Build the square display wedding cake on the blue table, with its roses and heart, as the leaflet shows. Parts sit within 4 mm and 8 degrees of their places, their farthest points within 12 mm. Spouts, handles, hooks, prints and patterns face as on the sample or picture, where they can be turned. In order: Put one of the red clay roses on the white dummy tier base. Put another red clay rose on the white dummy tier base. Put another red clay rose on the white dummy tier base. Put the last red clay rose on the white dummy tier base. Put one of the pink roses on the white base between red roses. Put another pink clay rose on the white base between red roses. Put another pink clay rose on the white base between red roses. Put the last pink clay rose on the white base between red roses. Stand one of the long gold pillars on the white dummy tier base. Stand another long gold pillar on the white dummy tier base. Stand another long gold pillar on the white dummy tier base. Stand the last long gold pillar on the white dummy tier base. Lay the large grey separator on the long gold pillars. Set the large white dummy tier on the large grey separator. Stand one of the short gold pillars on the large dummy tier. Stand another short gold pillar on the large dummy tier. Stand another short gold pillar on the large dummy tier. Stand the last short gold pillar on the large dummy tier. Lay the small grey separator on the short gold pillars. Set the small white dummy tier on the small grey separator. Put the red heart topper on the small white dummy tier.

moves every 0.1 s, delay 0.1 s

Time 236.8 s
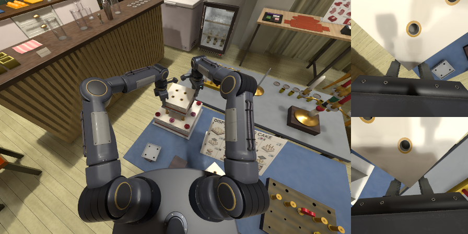C556 R531658406502600502467499594038e552576333 L478660387499600499534499406038e429582330 E499556

hold
hold
R498504496 L502499499
R498500496 L502494499
R498499495 L502494498
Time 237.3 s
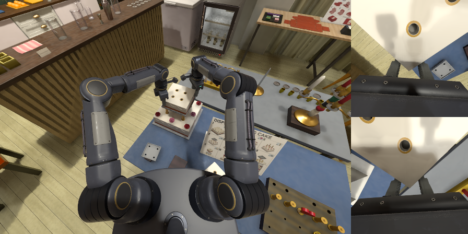C556 R531658406502600501467499595038e552577333 L478660387499600499534499406038e429582330 E499556

hold
R497502495 L501500497500501500497
R498505496 L502503498
R498507497 L502506499501500500500
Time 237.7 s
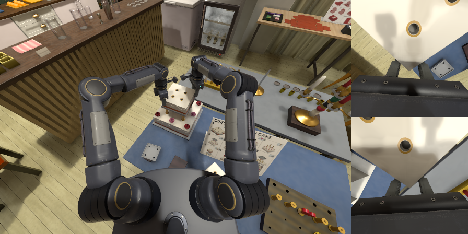C556 R531658404502600500467500594038e552576332 L478659386499600498533498406038e429581329 E499556

R498506497 L502505499
L502504499
L502504499500501500497
hold
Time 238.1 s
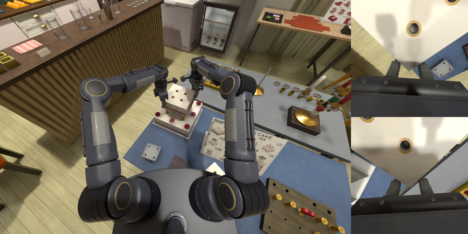C556 R531660404502600500467501595038e552577333 L478660386499600498533499406038e429581330 E499556

L502504499500500500500
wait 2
R497499498 L502499499
R497493498 L502494499
R498487498 L502487499
R498481498 L503481498
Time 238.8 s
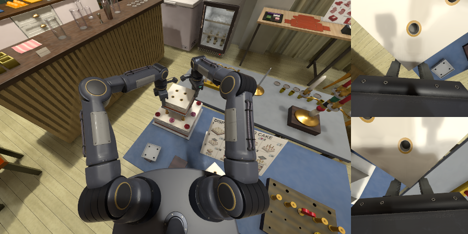C556 R531659404502600499467501594038e552577332 L478659385499600498534498406037e429581329 E499556

R498477499500499500497 L503476499e503495499
R498476500 L503474501500500500500e504496499
R498479500 L503477502500500500497
R499484500 L503482502
